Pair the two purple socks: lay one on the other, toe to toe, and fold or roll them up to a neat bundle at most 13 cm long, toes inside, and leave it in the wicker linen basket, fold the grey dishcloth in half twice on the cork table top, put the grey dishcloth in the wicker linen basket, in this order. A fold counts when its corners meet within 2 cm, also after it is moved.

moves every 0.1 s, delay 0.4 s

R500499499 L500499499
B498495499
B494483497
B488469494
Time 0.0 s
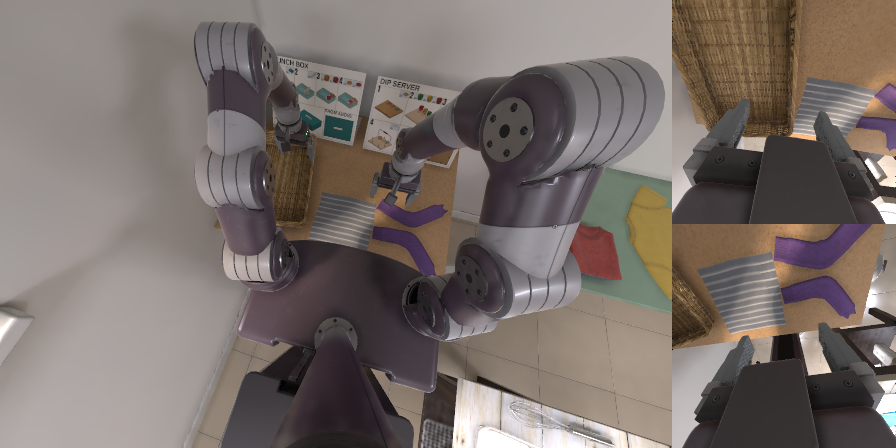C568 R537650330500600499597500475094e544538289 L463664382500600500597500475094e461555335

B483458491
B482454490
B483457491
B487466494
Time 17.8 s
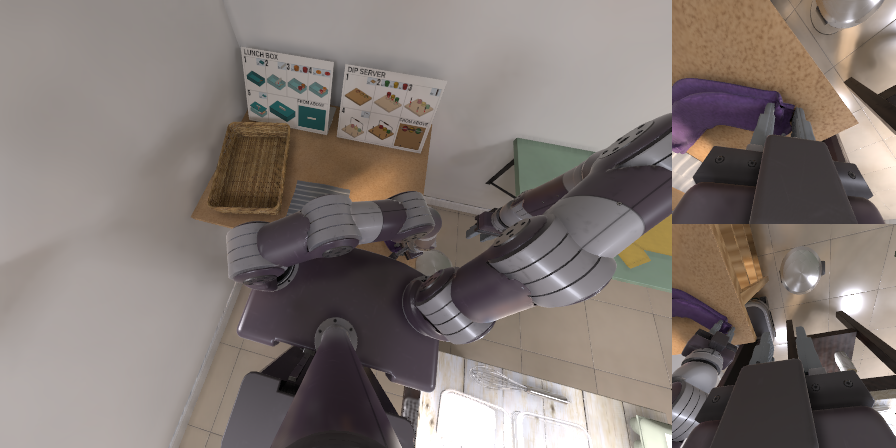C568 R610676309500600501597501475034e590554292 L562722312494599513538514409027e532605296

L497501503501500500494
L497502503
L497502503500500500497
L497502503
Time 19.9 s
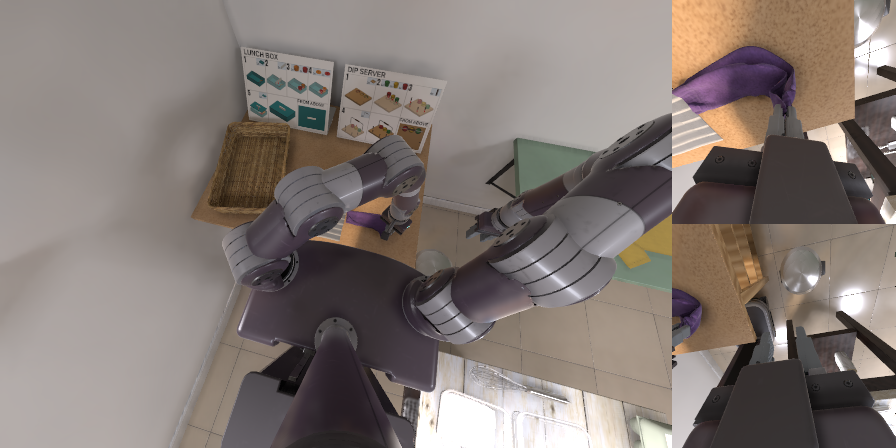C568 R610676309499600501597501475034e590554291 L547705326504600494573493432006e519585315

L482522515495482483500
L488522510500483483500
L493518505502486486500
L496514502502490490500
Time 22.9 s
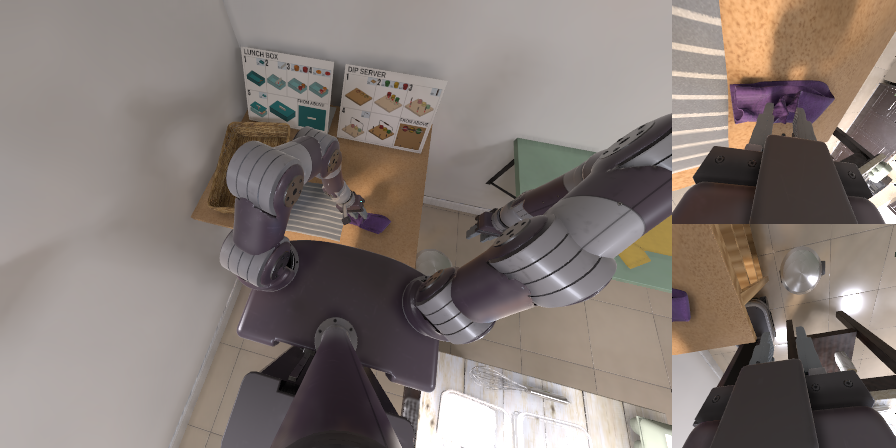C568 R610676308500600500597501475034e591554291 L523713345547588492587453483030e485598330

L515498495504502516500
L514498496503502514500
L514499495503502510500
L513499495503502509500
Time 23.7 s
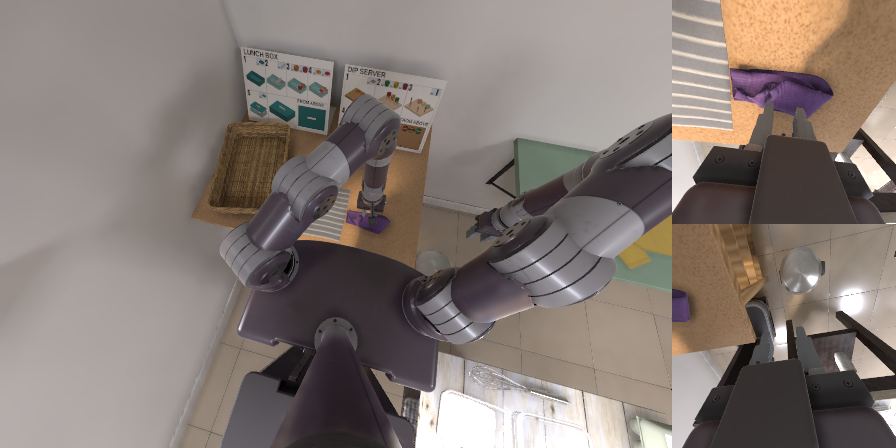C568 R610676308500600500597500475034e590554291 L531704341506600498597493477030e511580330

L524511494503501509500
L528515492502501507500
L524515492
L515511495
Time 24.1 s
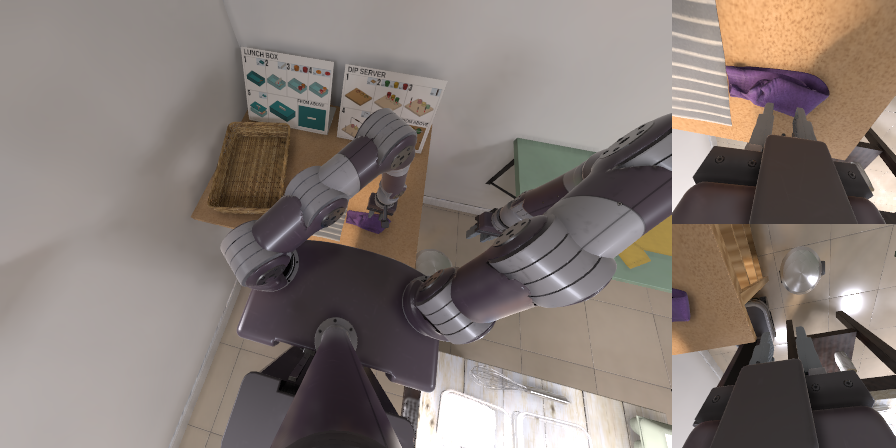C568 R610676309500600500597500475034e591554291 L536704340492600502597508475030e519582324

L506505498
hold
hold
hold
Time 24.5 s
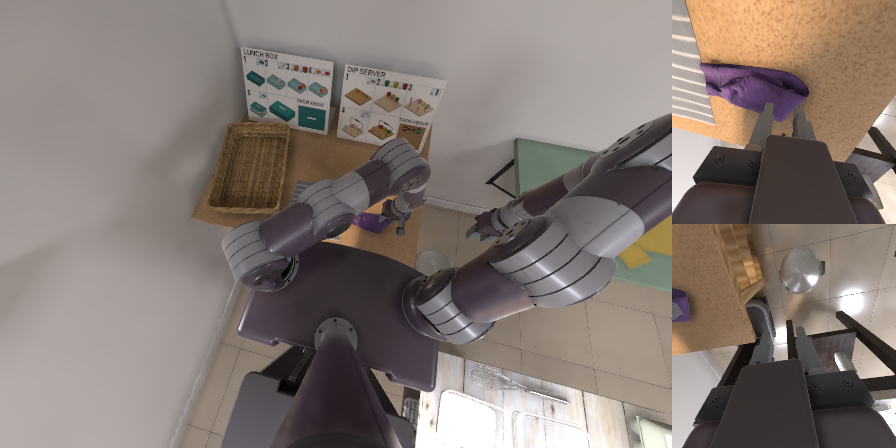C568 R610676309500600500597501475034e590554291 L547711337483599504595517474030e526593318

L495507501500500500528
L491515502
L491519501
L494519501
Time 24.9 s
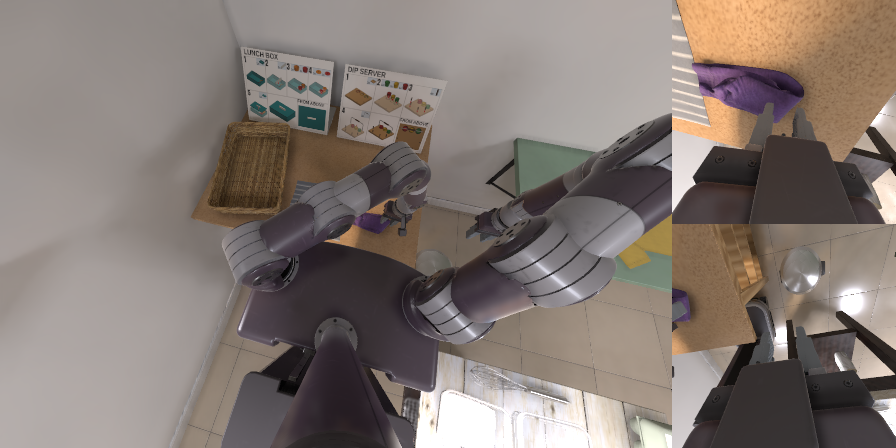C568 R610676309500600500597501475034e590554291 L548712337484599504595517474030e527595317

L496515500
L498511499
hold
L498504499
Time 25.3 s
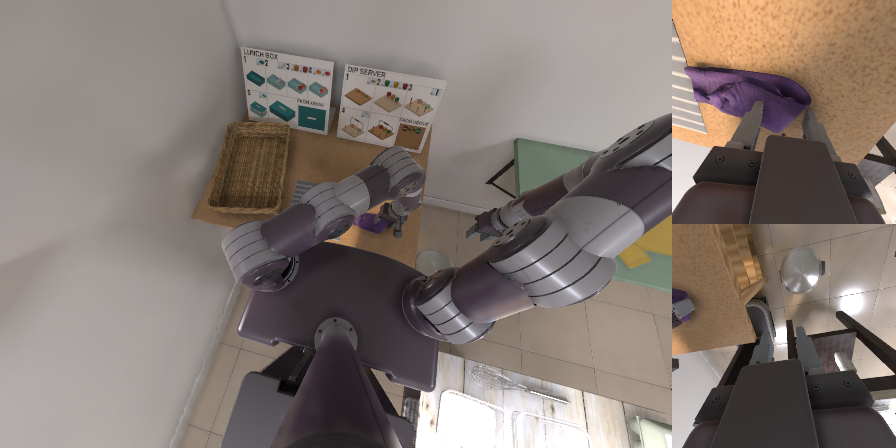C568 R610676309500600500597501475034e590554291 L546718338484599504595517474058e527600319

hold
hold
L495502500500500503493
L493501501501500505500
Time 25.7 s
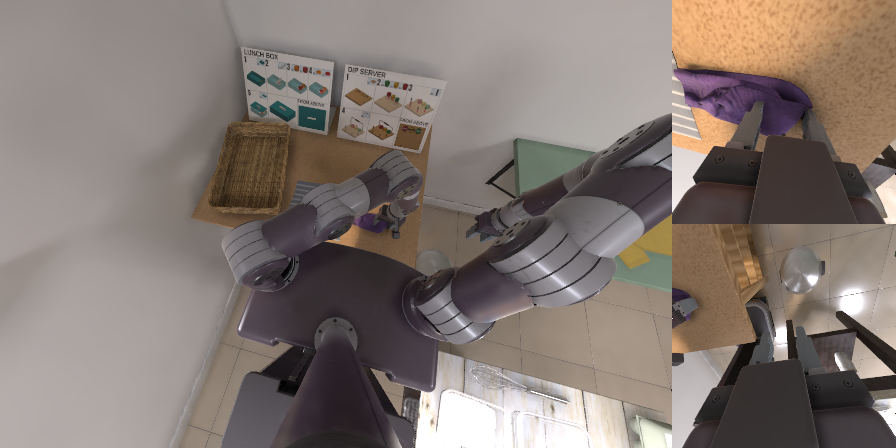C568 R610676309500600501597501475034e591554292 L546721338485599505595516474057e527603320

L493501501501500505493
L492501500501499505500
L492501500501500504493
L493502500500500503500
L494502499500500502493
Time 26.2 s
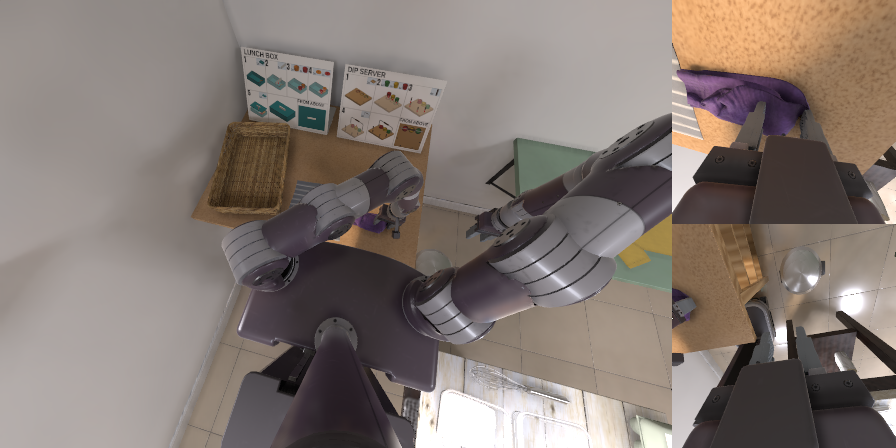C568 R610676309499600500597501475034e590554292 L545721339482598505595519474051e527604319

L493502499
L493502500500499501493
L492502500
L493502500500500501493
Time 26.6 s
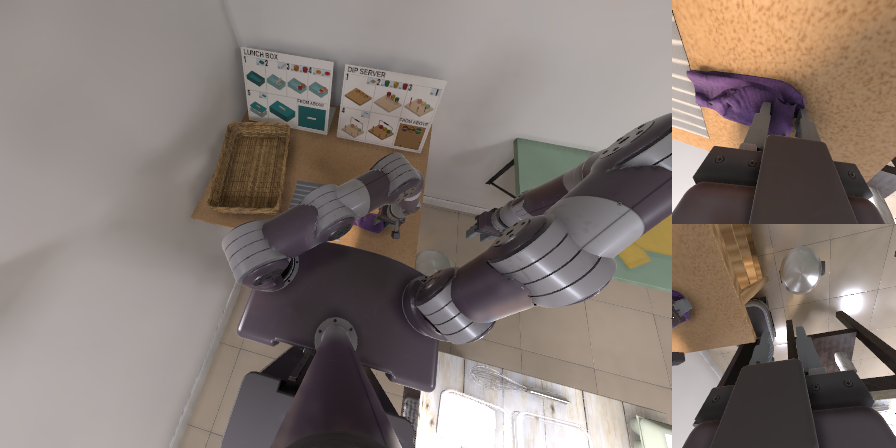C568 R610676309500600501597501475034e590554292 L543721339478597506594523475038e527605319

L493502500
L493502500500500501493
L493503500
L494503499499500501494
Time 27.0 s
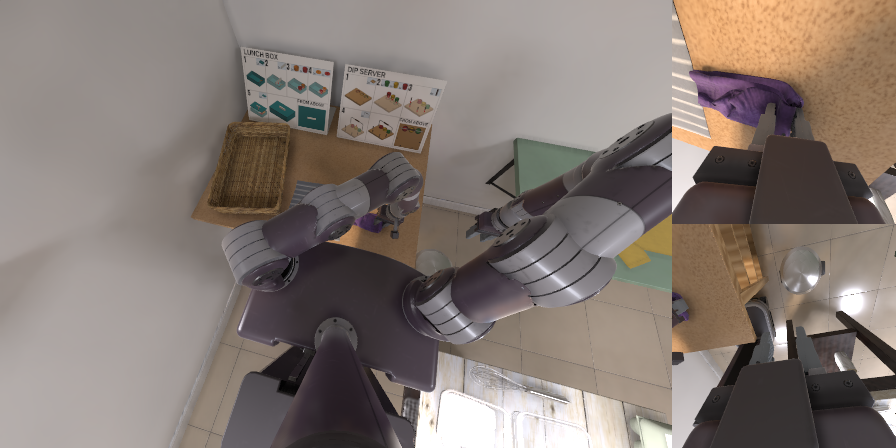C568 R610676309500600500597501475034e590554292 L542721339478597506594523475025e527604319

L493503499
L493504499500500500496
L493504499
L493504499500500501496
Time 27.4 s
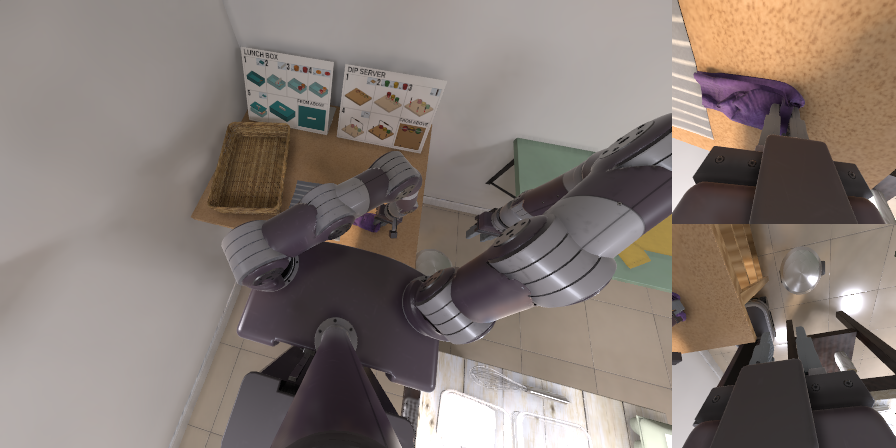C568 R610676309500600501597501475034e590554292 L541722340477597507594524475014e526604320

hold
hold
L492495499497500496500
L490487499494500491500
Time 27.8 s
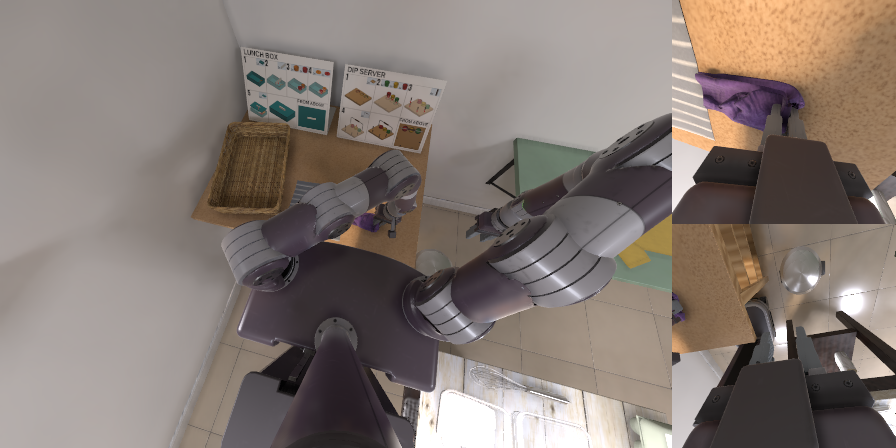C568 R610676309499600501597501475034e590554292 L540722340478597507594523475011e526604320

L485479501490499487495
L480475503488499484500
L477479505488499483500
L476487506490499484500
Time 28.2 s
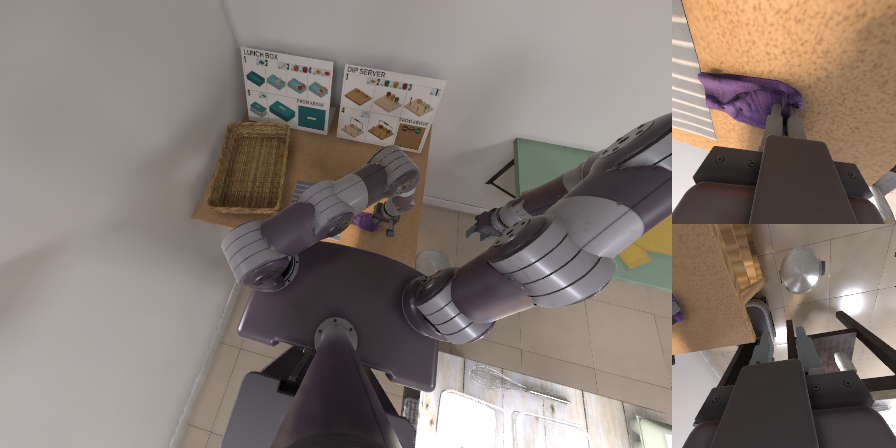C568 R610676309499600500597501475034e590554292 L538720340482598504595518474010e525602321

L476492506491499483500
L476498505492499480500
L477503505493499477500
L481507504498498476500
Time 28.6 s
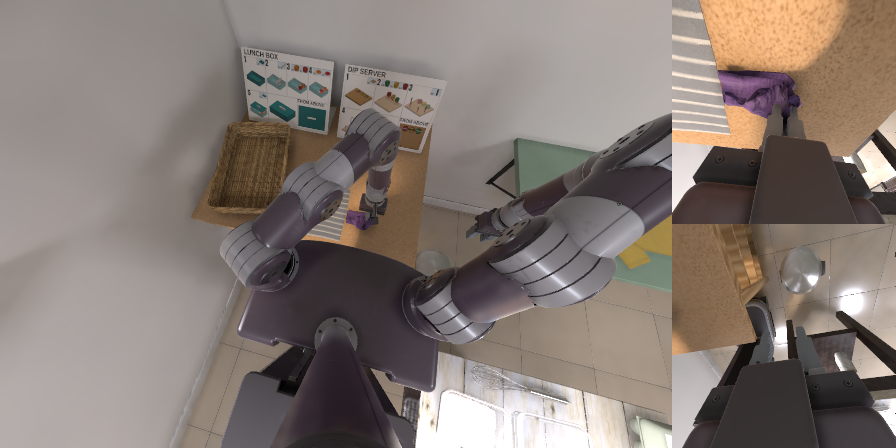C568 R610676309499600500597501475034e591554291 L530711342505599488596492475009e514589332

L486510503503497477500
L492510502505497481500
L496508502504498486500
L498504500503499492500
